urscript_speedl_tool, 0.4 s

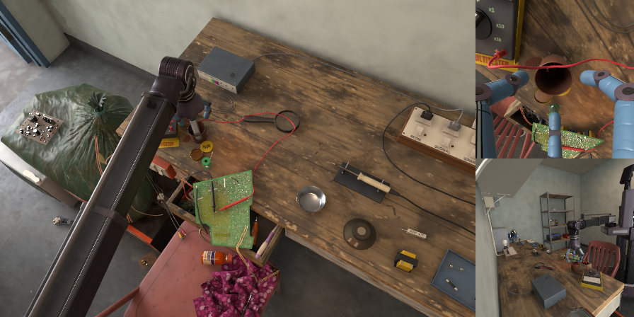R -226 973 632, 0 100 0, 97 0 -25, 74, tips 0 -45 147, 39 22 147, -38 23 147. Camera 1059, -9 88 46, 100 10 0

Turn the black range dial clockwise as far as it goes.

speedl(in_tool([0.001, 0.000, 0.021, 0.00, 0.00, 0.00]), a=5)
rq_move(122)
set_thumb([0.000, 0.000, 0.000])
set_index([0.000, 0.000, 0.000])
set_middle([0.000, 0.000, 0.000])
